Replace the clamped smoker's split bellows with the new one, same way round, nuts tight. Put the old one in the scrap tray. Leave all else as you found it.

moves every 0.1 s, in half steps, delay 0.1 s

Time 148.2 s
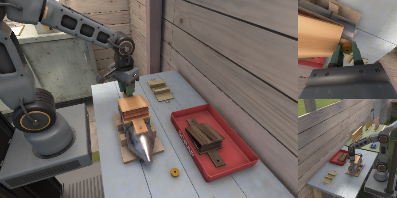C541 R476605384500600500436500577027e409516349

R500500500500614500500
R500500500500618500500
R500500500500618500500
R500500500500618500500
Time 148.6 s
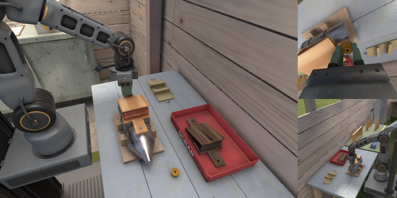C541 R476605384500600500503500600027e409516349

R500500500500616500500
R500500500500616500500
R500500498500616500500
R500500498500616500500
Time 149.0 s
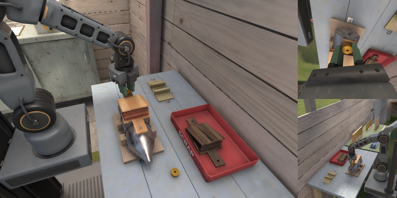C541 R476605384500600500576500564027e409516349

R500500500500618500500
R500500500500616500500
R500500500500616500500
R500500500500610500500
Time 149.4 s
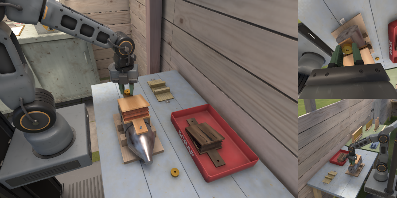C541 R476605384500600500599500485027e409516349

R500500500500602500500
R500500500500582500510
R500500500500548500506
hold
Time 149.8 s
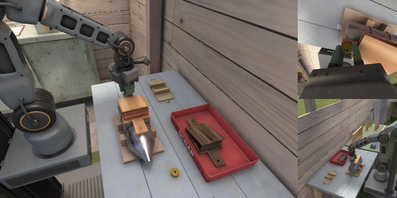C541 R476605384500600500567500426027e409516349

hold
R500498500500502500500
hold
R500500500
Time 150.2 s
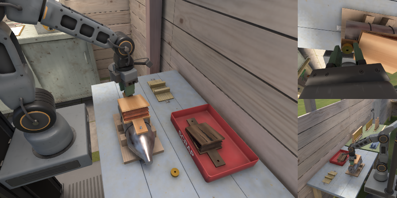C541 R476604384500600500560500420033e409516349

hold
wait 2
R500500500500462500500
R500500500500422500500
R500500500500400500500
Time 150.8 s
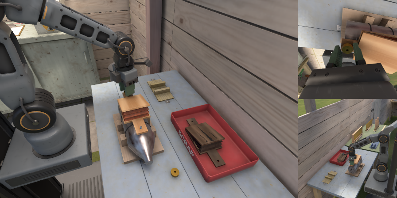C541 R476605384500600500568500426033e409516349

R500498500500392500500
R500498500500388500500
R500500500500390500500
R500500500500398500500
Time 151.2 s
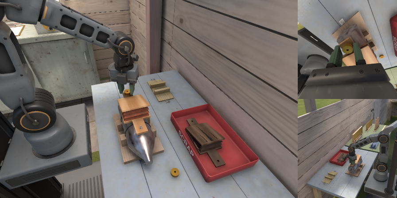C541 R476604384500600500600500496033e409516349

R500500498500412500500
R500500498500444500500
R500500500
hold
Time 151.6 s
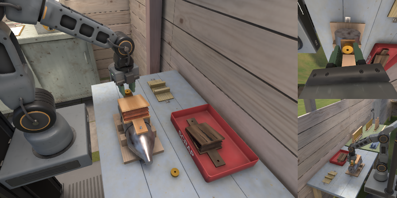C541 R476604384500600500584500555033e409516349

R500500500500500500467
hold
hold
hold
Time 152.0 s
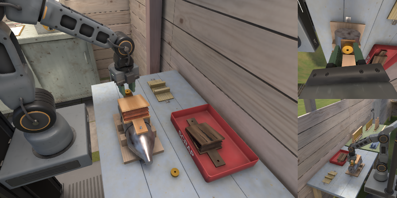C541 R476604384500600500583500556028e409516349

hold
hold
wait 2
R500500500500540500500
R500500500500578500500
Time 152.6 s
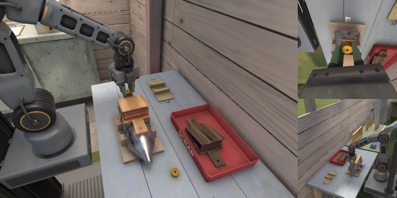C541 R476604384500600500585500553027e409516349

R500500500500600500500
R500500500500612500500
R500500500500616500500
R500500498500614500500
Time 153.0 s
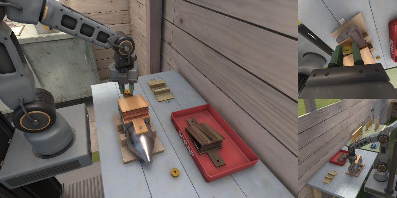C541 R476604384500600500598500482027e409516349

R500500500500608500500
R500500500500596498510
R500500500500558500506
hold
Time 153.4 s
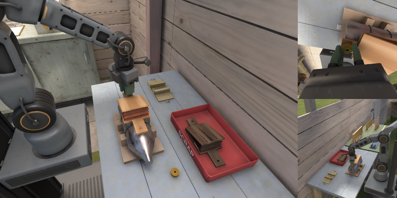C541 R476604384500600500564500423027e409516349

hold
hold
hold
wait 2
R500484500
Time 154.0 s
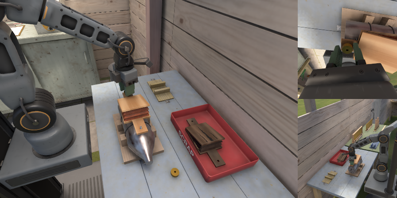C541 R476604384500600500560500420033e409516349

R502466496500498498511
R512454481500482498500
R524452462500462500500
R538454444500436502500
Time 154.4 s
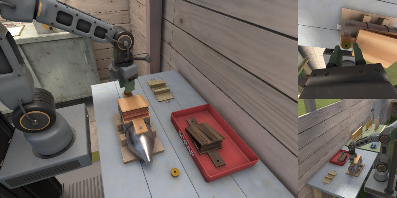C541 R477597381501600500567500426037e406516347

R545460430500416500500
R550466423498404500500
R553474419498402500500
R555482419498404500500
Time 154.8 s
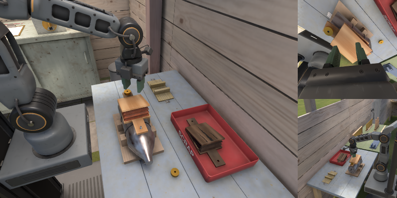C541 R487589366500600500598500479044e409516348

R555490417498402500500
R555498417500402500500
R555508417500400500500
R555520419498402500500
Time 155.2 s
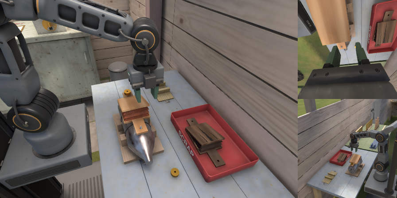C541 R497587351500600501591500541044e416516347

R552530421498404500500
R550542425498404500500
R548554429498402498500
R543566438500400498500
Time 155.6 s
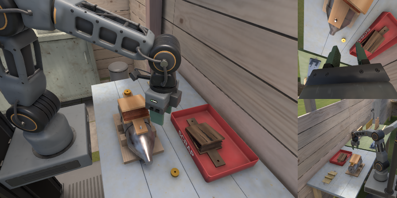C541 R509592334499600500541500591044e428519344

R536574447500402500500
R531582455498404500500
R526590462498404498500
R519594474498402498500
